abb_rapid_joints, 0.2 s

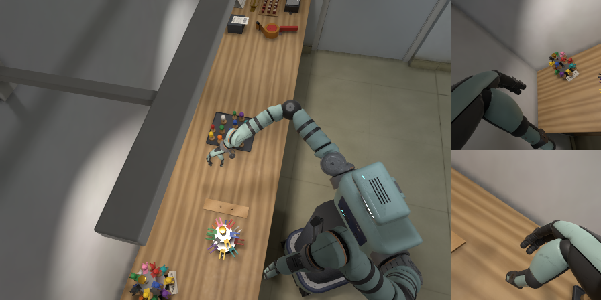R joints 72 99 -83 91 103 -33 54, 542 -504 142, 14 32 -94, 90 -45 -2, 41, tips 13 12 104, 18 66 105, 3 66 105. L joints 151 46 -82 49 149 -131 85, 486 111 641, 0 0 -100, -100 0 0, 81, tips 13 10 103, 18 -89 104, 3 -90 105. Torso joints 224. Base. Camera 626 193 1498, -10 -49 -87, -95 30 -6
T_ROB_R: MoveAbsJ [72.0,99.1,-83.2,90.5,103.4,-32.9,53.6], vmax, fine, tool0;
T_ROB_R: g_MoveTo 40.6;
T_ROB_R: Set_thumb [12.8,12.4,104.3];
T_ROB_R: Set_index [18.1,65.5,105.4];
T_ROB_R: Set_middle [3.2,65.6,105.3];
T_ROB_L: MoveAbsJ [150.6,45.6,-82.4,49.2,148.8,-130.5,84.6], vmax, fine, tool0;
T_ROB_L: g_MoveTo 80.6;
T_ROB_L: Set_thumb [12.7,10.3,103.3];
T_ROB_L: Set_index [17.8,-89.0,104.3];
T_ROB_L: Set_middle [3.4,-89.5,105.2];
Set_torso [223.8];
Set_base [0.0,0.0,0.0];

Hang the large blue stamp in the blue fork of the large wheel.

T_ROB_R: MoveAbsJ [65.6,98.3,-80.7,83.1,122.0,-29.3,29.1], vmax, fine, tool0;
T_ROB_R: g_MoveTo 40.8;
T_ROB_R: Set_thumb [13.0,12.5,104.4];
T_ROB_R: Set_index [18.3,66.4,105.4];
T_ROB_R: Set_middle [3.3,65.2,105.3];
T_ROB_L: MoveAbsJ [150.6,45.7,-82.4,49.2,148.8,-130.5,84.6], vmax, fine, tool0;
